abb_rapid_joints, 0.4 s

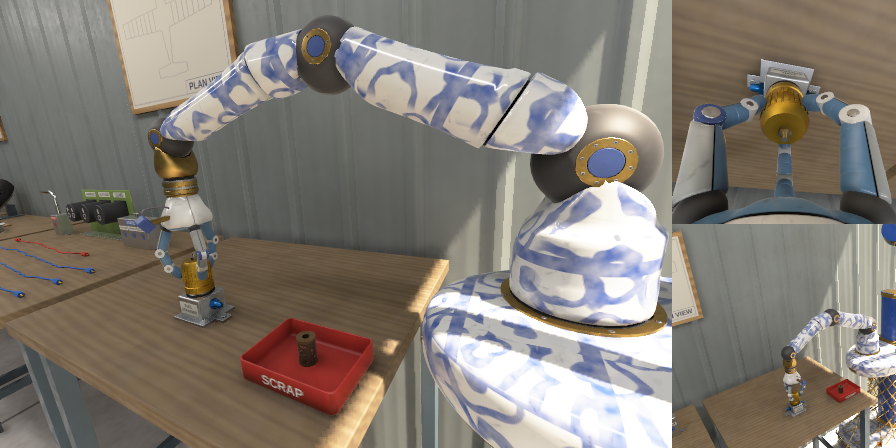R joints -4 57 5 54 -5 68 29, 673 69 949, 0 0 -100, 94 -35 0, 46, tips 0 -31 146, 27 15 146, -27 17 146. Torso joints 572. Base. Camera 131 444 1171, 48 -84 -25, -87 -48 -8
MoveAbsJ [-3.9,57.1,5.3,54.4,-4.5,68.5,28.9], vmax, fine, tool0;
g_MoveTo 46.5;
Set_thumb [0.0,-30.5,145.7];
Set_index [27.4,15.3,145.7];
Set_middle [-27.0,16.6,145.8];
Set_torso [572.4];
Set_base [0.0,0.0,0.0];

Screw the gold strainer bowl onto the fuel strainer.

MoveAbsJ [-8.6,57.5,-4.8,54.0,4.4,68.9,74.9], vmax, fine, tool0;
g_MoveTo 31.9;
Set_thumb [0.0,1.8,129.6];
Set_index [-10.4,-7.2,120.7];
Set_middle [11.6,-9.2,118.2];
